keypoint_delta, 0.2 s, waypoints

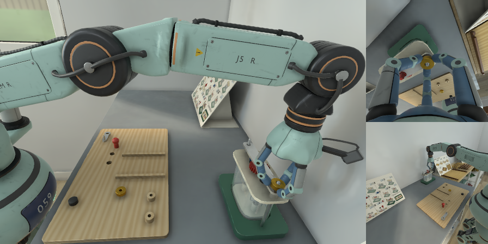R 221 318 303, 0 100 0, -87 0 -49, 23, tips 0 -19 145, 17 10 146, -17 10 146. Base. Camera 492, 2 49 87, 100 -4 0

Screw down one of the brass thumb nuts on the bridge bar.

R500499500493499483510499516t500512494i482488489m518489489 B500500500
